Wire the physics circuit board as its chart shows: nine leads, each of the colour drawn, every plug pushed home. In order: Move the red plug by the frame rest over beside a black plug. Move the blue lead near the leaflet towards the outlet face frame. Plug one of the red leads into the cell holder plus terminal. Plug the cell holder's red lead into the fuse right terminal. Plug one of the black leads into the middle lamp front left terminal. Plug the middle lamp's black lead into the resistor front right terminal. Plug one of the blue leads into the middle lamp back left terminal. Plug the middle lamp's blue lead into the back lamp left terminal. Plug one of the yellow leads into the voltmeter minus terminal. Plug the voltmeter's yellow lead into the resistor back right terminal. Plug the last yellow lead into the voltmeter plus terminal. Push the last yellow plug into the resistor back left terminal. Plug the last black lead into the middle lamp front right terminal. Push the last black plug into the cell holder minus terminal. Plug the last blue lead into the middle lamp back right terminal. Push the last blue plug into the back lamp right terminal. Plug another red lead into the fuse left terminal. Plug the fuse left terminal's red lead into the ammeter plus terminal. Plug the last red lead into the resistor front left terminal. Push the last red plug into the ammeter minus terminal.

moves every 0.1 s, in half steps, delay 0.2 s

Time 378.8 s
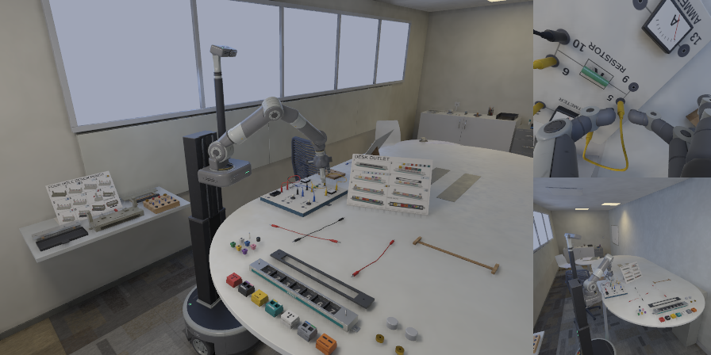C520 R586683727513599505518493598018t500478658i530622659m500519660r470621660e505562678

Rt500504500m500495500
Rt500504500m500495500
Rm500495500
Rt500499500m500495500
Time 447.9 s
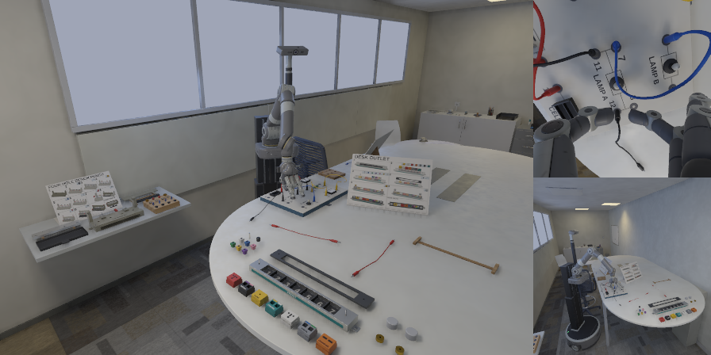C520 R525678675503600492542491410021t500476658i530613667m500520660r470613667e527550760

R482426480497536510500r500505496
R485436483495544512500i500505496r500505496
R487444483493546513500i500505496r500505496
R487450485491548513500i500505496r500504496
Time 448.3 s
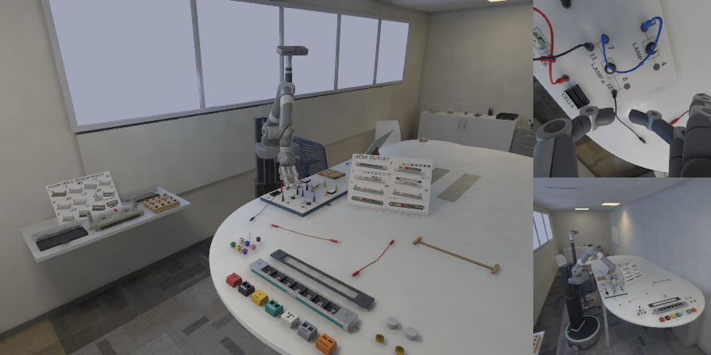C520 R521663670499600490529491405020t500477658i530617664m500520660r470618663e528547764

R487454485489548513500i500505495
R485456485487548513500i500504496r500503497
R485460485485548513500r500505496e543514508
R484462480483548513500i500503497r500503497
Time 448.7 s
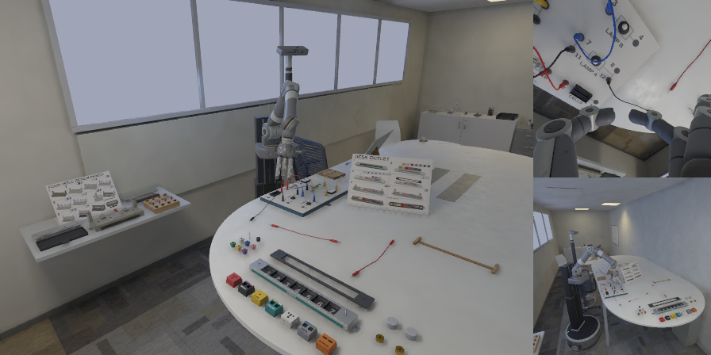C520 R517649666484598486490484402020t500477658i530621660m500520660r470622660e535547768

R484466478481548510500r500503497
R480470478479548510500
R476476478479546510500i500503497
R476480476477546510500
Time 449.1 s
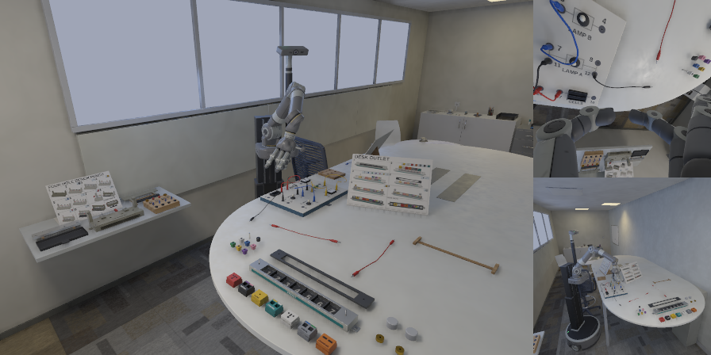C520 R513640662470594482456470416020t500477658i530620661m500520660r470624657e544550769

R476488472475544510500i500503497
R474496472473544510500i500506495
R472504471469544509500
R472510471467542509500
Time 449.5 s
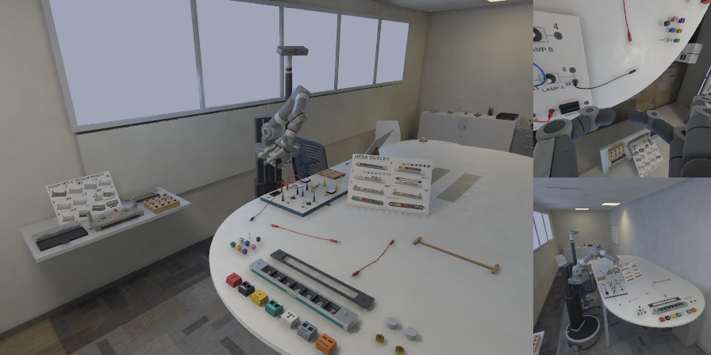C520 R508636656457588479432453443020t500477658i530618663m500520660r470625657e551557767

R474516474467540507500
R476522476465540507500
R478528476463538507500
R480534478463536507500
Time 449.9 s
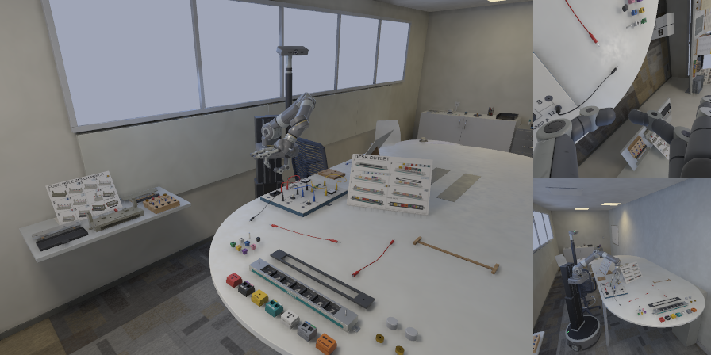C520 R501637650444580476422440482020t500477658i530624658m500520660r470625657e559567762

R480536482461536507500
R481538482459536506500
R483540484459534504500
R485544485459530504500
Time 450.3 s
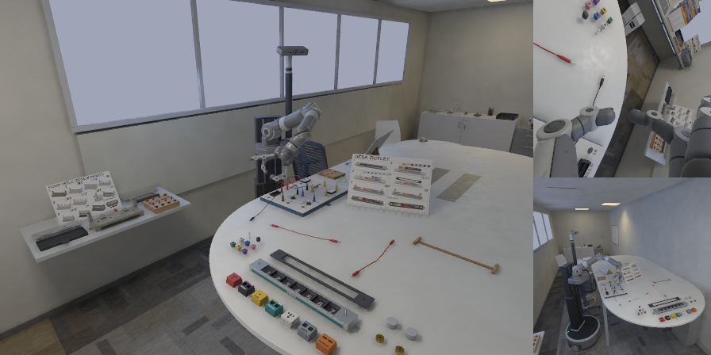C520 R496644645433569473426437523020t500477658i530624657m500520660r470625657e567583759

R485548485457528504500
R485550485457528504500
R485554485457526504500
R485558485457524504500
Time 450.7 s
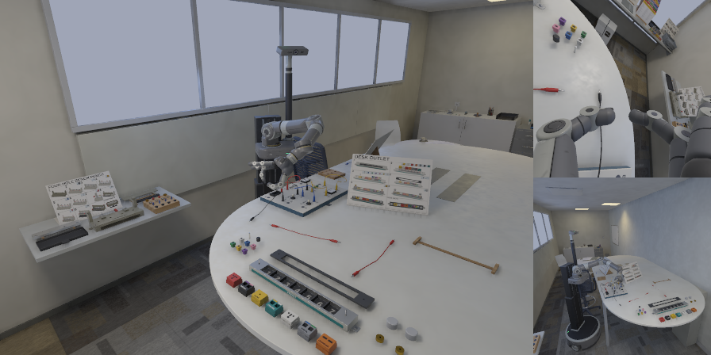C520 R492654642424558471438449559020t500477658i530624657m500520660r470625657e573601756

R485564483457522504500
R483568482462518503500
R481574484474512502500
R483572486486506501500
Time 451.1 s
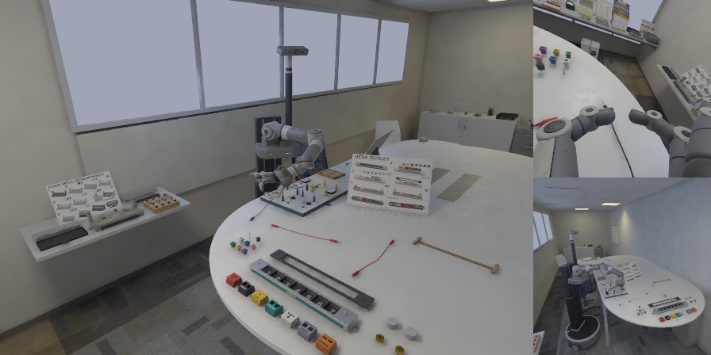C520 R489666638417546469453471584020t500477658i530624657m500520660r470625657e574624753

R489556491
R498534498
R502514500500498500500
R500504502
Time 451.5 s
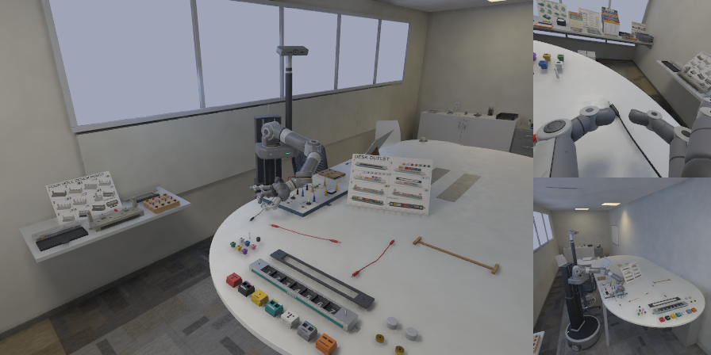C520 R486681635414541469459483590020t500477658i530624657m500520660r470625657e569639751

hold
R498500500
hold
hold
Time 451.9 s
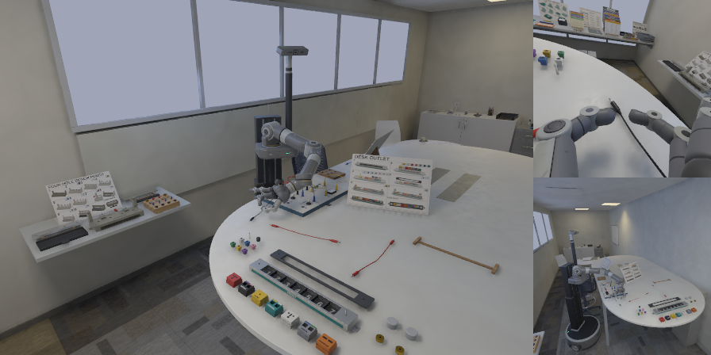C520 R486683635414541468459483589020t500477658i530624657m500520660r470625657e569640751

hold
Re500490498
Re501472494
Re501466494
Re499462492
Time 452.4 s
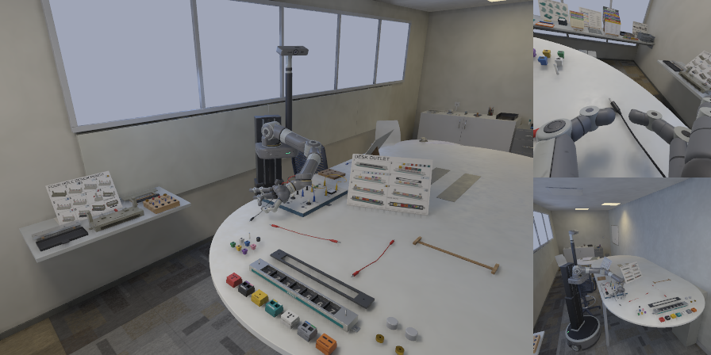C520 R486683635414541468459483589020t500477658i530624657m500520660r470625657e569639751

Re497458492
Re495460491
R502500500
hold
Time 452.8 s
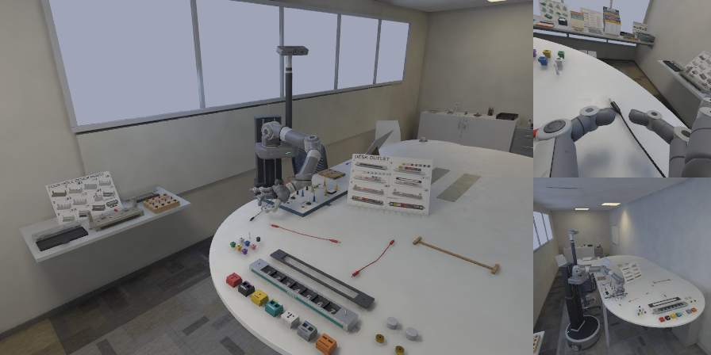C520 R486683635414541468459483589020t500477658i530624657m500520660r470625657e569630749

hold
hold
hold
R498476500e502480500
R498454500502498498500e506456505
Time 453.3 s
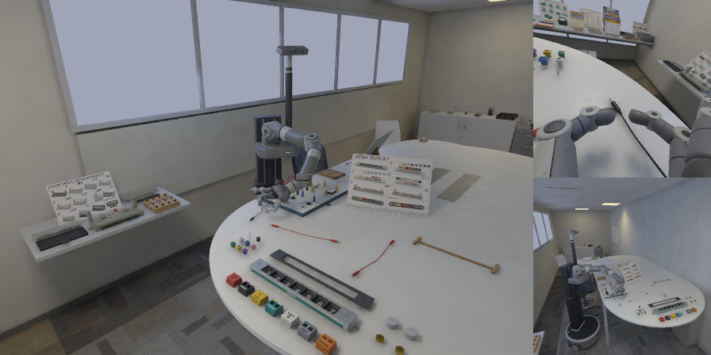C520 R486683635414541468459483589020t500477658i530624657m500520660r470625657e568628749

R491452505507486491500e513428511
R485460511514474483500e512396519
R481478514516466479500
R481490512514460479500e479374512
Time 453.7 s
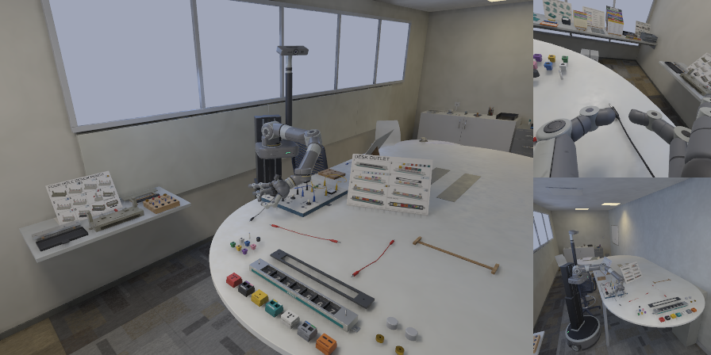C520 R486677634416543467456482588020t500477658i530624657m500520660r470625657e570618750

R483502513510458481500e463382507
R485506511507460485500e444388501
R485510511505462486500e418390493
R485524509503470488500
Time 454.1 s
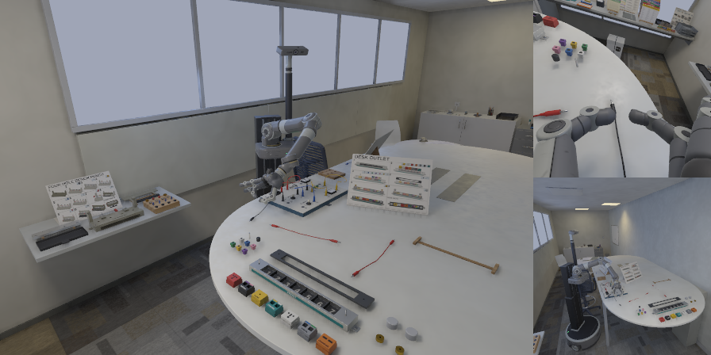C520 R482674637438559449428482567020t500477658i530624657m500520660r470625657e566592753

R485538507501478492500
R494542503500486496500
R500532502
R502518502
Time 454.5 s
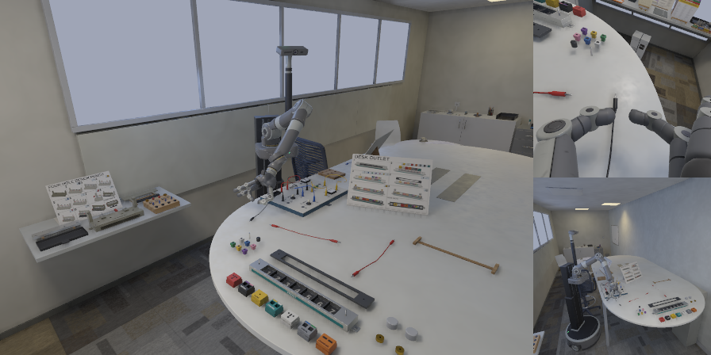C520 R479679639455565438413486548020t500477658i530624657m500520660r470625657e550575750

R498506502500500498500
hold
hold
hold
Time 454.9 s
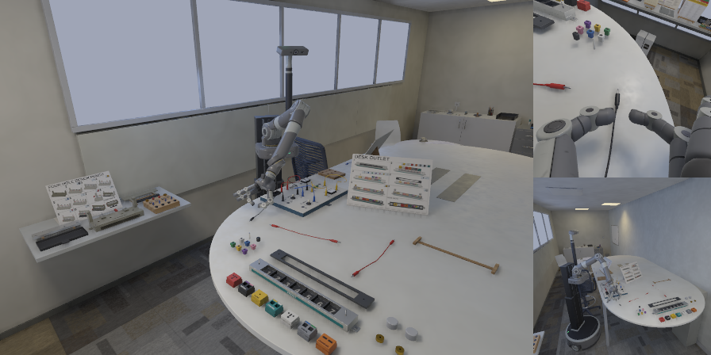C520 R479684639457565437412487546020t500477658i530624657m500520660r470625657e547575748

R500500500
hold
R496502496
R493510485
